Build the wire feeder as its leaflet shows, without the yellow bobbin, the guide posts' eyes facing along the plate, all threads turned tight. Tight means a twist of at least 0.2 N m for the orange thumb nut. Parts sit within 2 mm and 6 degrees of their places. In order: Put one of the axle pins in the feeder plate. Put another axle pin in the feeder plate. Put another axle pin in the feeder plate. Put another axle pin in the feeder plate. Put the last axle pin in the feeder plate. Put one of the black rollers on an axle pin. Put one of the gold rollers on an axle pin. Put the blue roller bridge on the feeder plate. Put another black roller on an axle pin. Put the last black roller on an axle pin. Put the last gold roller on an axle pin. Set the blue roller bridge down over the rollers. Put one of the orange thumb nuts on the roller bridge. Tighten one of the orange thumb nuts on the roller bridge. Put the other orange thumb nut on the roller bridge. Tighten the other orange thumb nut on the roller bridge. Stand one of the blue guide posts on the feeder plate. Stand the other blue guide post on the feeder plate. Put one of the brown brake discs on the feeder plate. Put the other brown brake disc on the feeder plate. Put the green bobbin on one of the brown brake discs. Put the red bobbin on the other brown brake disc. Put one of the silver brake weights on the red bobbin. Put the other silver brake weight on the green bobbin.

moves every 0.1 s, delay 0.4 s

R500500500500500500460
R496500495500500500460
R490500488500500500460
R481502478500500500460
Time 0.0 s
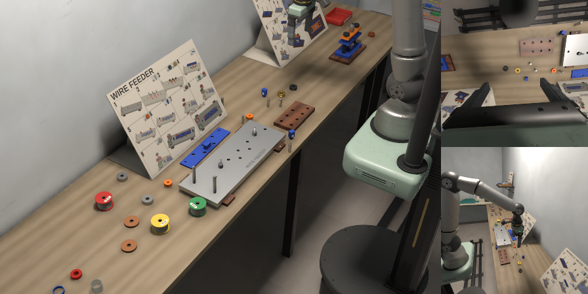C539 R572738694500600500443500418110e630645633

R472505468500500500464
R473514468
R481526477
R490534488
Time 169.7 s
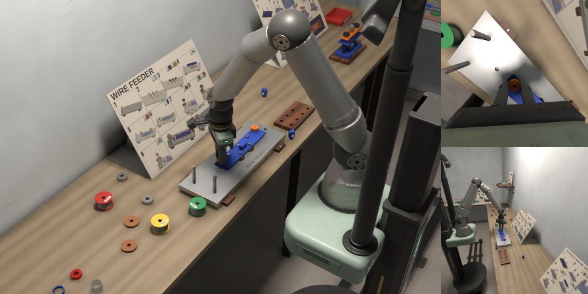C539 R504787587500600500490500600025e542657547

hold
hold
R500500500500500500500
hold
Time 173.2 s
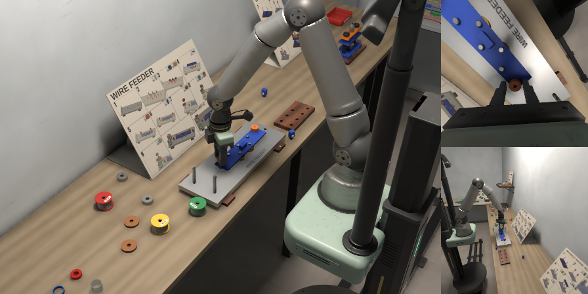C539 R504787587500600500552500415035e556656574

R500500500500446500500
R500501500500446500500
R500501500500446500500
R500500500500446500500
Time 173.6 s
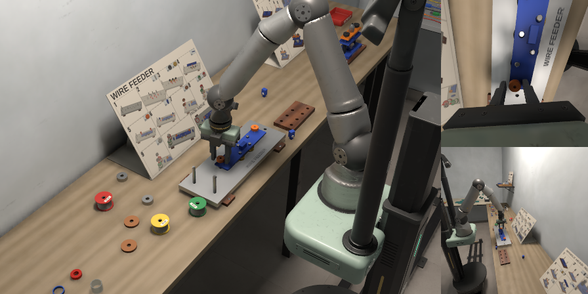C539 R504787587500600500598500482035e560658582

R500500500499446500500
R500500500500454500500
R500500500500475501500
hold
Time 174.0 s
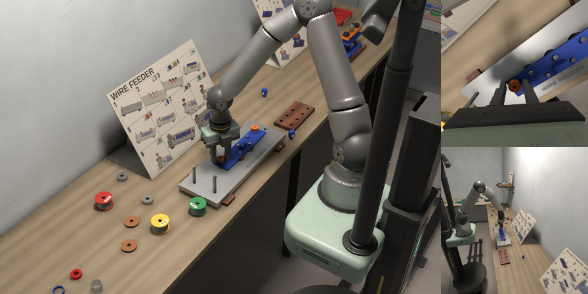C539 R504787587500600500580500560035e564661590

hold
hold
hold
hold
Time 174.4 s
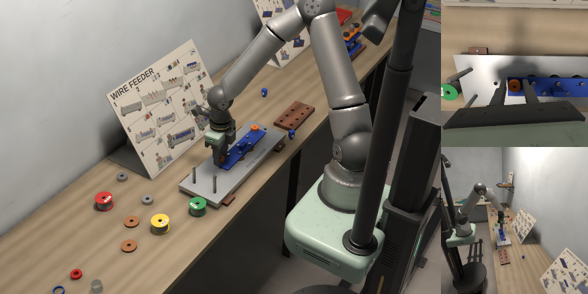C539 R504787587500600500548500588035e566663594

hold
hold
R500501500500500500465
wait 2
R500500500
R500500500500509500500
R500500500500530499500
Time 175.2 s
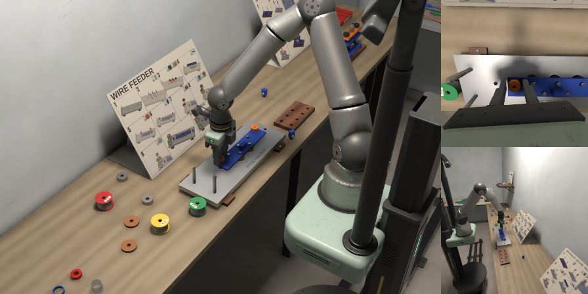C539 R504787587500600500548500588025e566664594

R500500500500547499500
R500500500500553500500
R500500500500554500500
R500500500500555500500
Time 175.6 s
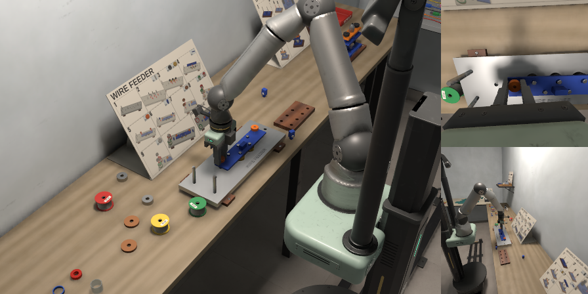C539 R504787587500600500565500576025e565662592

R500500500500555500500
R500500500500555500500
R500500500500554500500
R500500500500554500500
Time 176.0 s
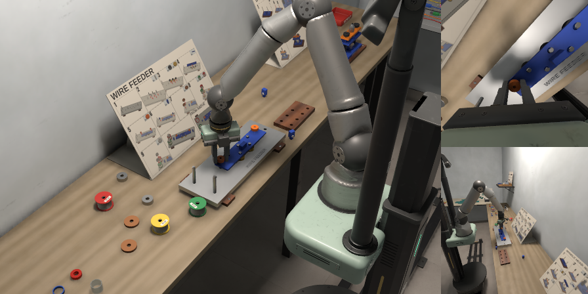C539 R504787587500600500600500504025e561659584

R500500500500555500500
R499500500500554499500
R499500500500554499500
R499500500500555500500
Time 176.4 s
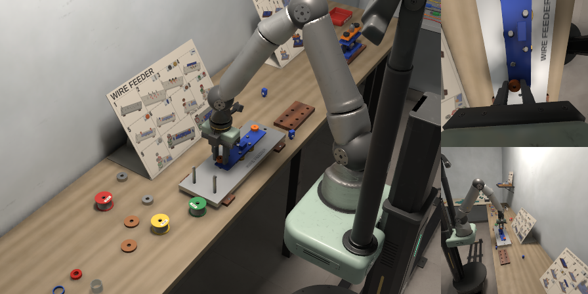C539 R504787587500600500570500429025e557657576

R499500500500554500500
R499500500500554500500
R499500500500554500500
R499500500500554500500
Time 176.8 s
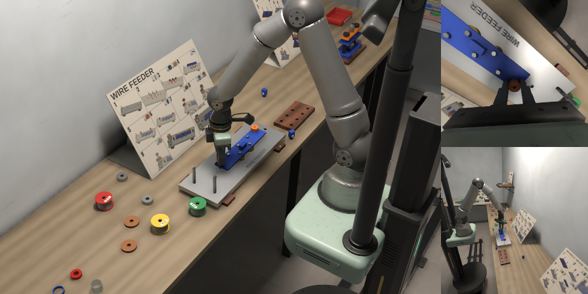C539 R504787587500600500494500400025e554655570

R499500501501554500500
R499500501501555500500
R500500501500555500500
R500500501500554500500
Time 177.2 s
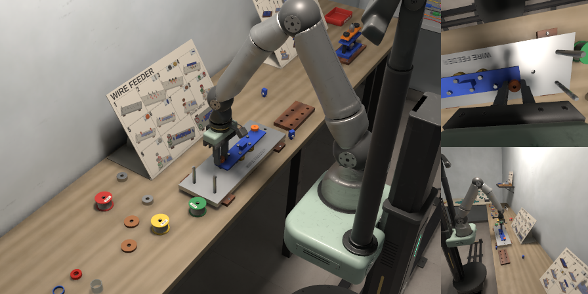C539 R504787587500600500423500436025e551655564

R500500501501554500500
R500500501501555500500
R500500501500555500500
R500500501500554500500
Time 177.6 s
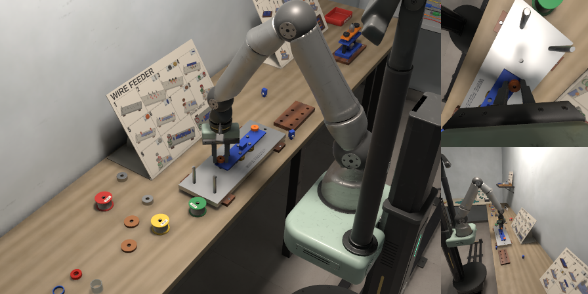C539 R504788587500600500401500514025e548655557

R500500500500554500500e493503488
R500500500500554500500
R500500500500555500500
R500500500500555499500
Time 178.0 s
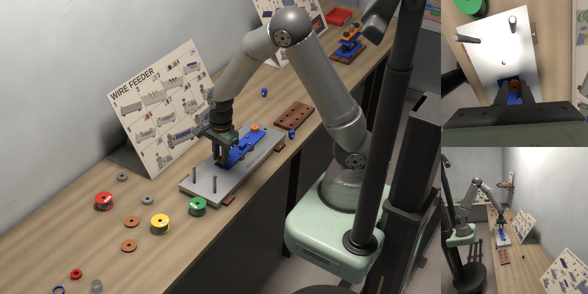C539 R504788587500600500444500583025e544656551

R500500500500546499500
R500500500500524500500
hold
hold
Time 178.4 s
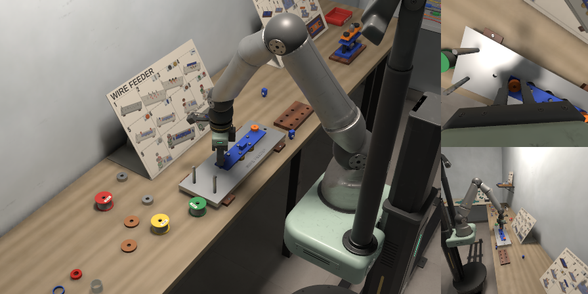C539 R504788587500600500524500597025e540658544

R500500500500500500510
hold
hold
hold
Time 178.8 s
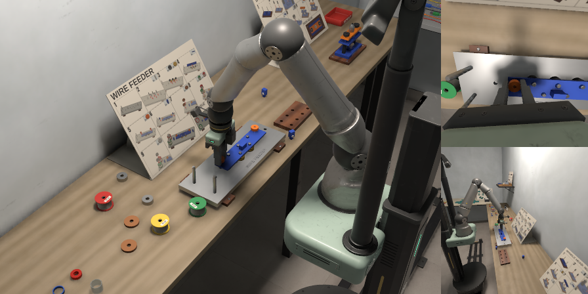C539 R504788587500600500544500590025e539658543

R500500500500491500500
R500500500500470500500
R500500500500453500500
R500500500500447500500
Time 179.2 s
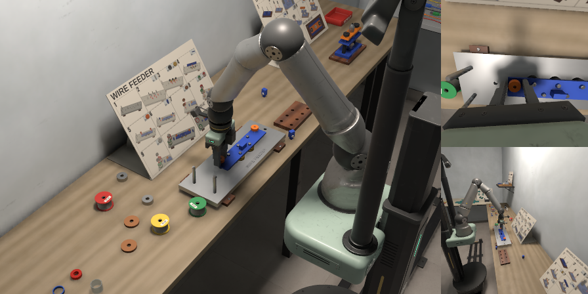C539 R504788587500600500544500590035e539658542

R500500500500446500500
R500500500500445500500
R500500500500445500500
R500500500499446500500
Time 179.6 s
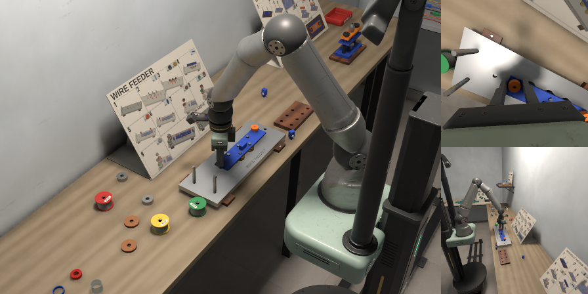C539 R504788587500600500485500599035e542657548

R500500500499446500500
R500500500500446500500
R500500500500446500500
R500500500500445500500
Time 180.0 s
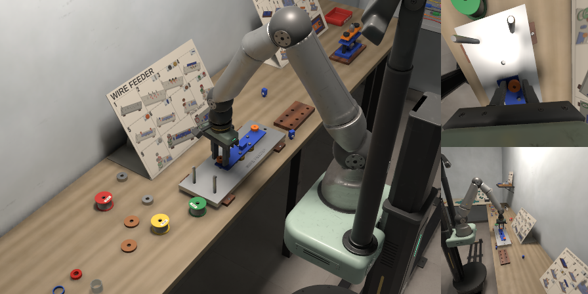C539 R504788587500600500417500555035e546656554

R500500500500445500500
R500500500500446500500
R500500500500446500500
R500500500500446500500
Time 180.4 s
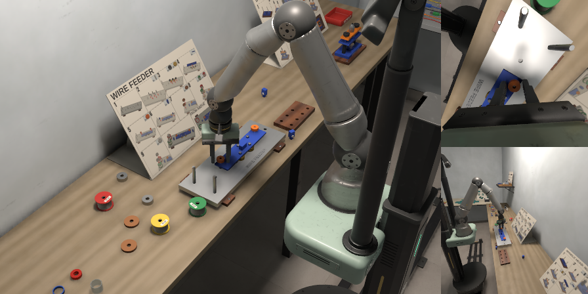C539 R503788587500600500403500475035e549655560

R500500500500446500500
R500500500500446500500
R500500500500445500500
R501500500500446500500
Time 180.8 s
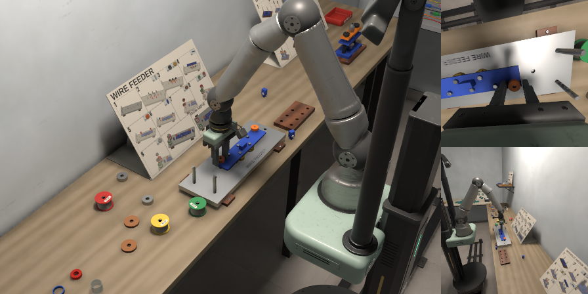C539 R503788587500600500453500412035e552655566

R500500500500446500500
R500500500500446499500e509504519
R500500500500446499500
R500500500500446500500
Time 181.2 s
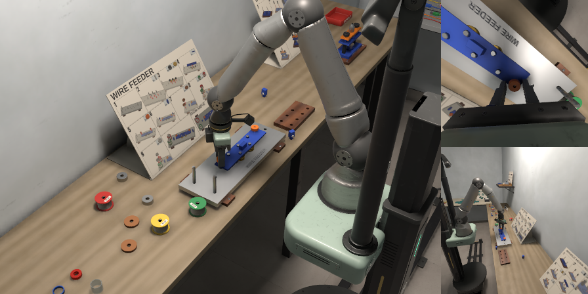C539 R504788587500600500534500406035e555656572

R500500500500445501500
R500501500500445500500
R500500500500446500500
R500500500500446500500
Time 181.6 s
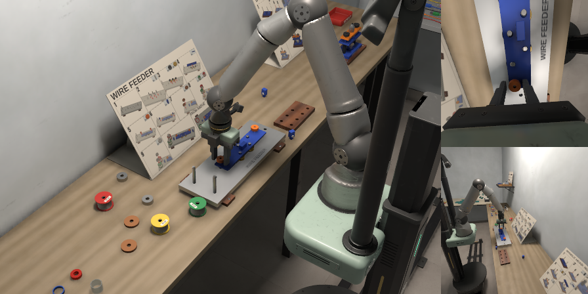C539 R504787587500600500592500461035e559658580

R501500500500446500500
R500501500499446500500
R500500500499454500500
R500500500500475500500
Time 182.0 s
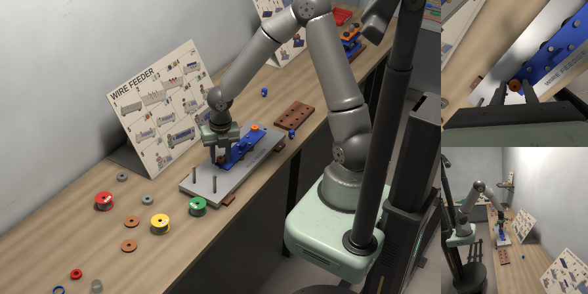C539 R504787587500600500591500542035e563660588

hold
hold
hold
R500500501500501500465
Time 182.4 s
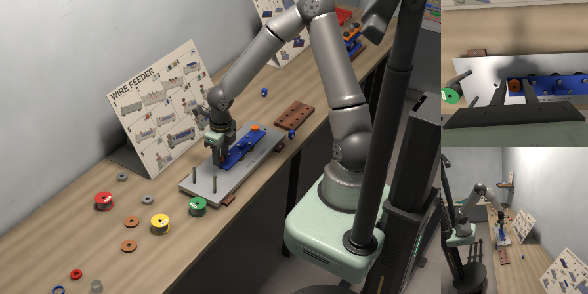C539 R504788587500600500548500588035e566664595

hold
R500500500500500500500
hold
R500500500500508500500
R500500500500530500500
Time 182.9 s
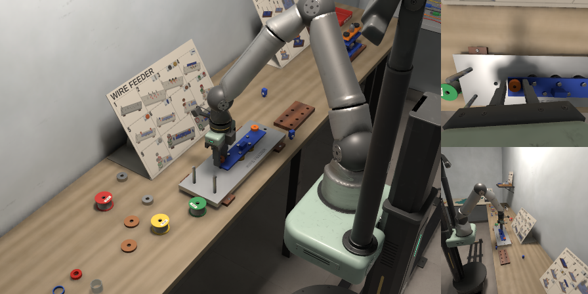C539 R504788587500600500548500588025e566664595

R500500500500548500500
R500500500500554500500
R500500500500554500500
R500500500500554500500
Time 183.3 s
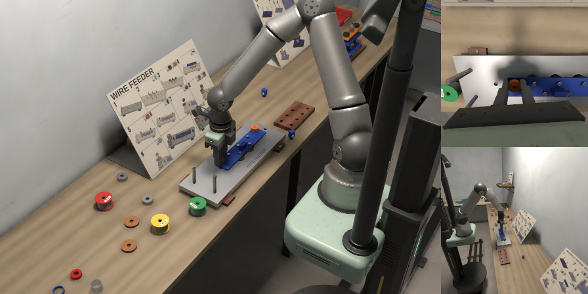C539 R504788587500600500557500582025e565663593

R500500500500555500500
R500500500500554500500
R500500500500554500500
R500500500500555500500
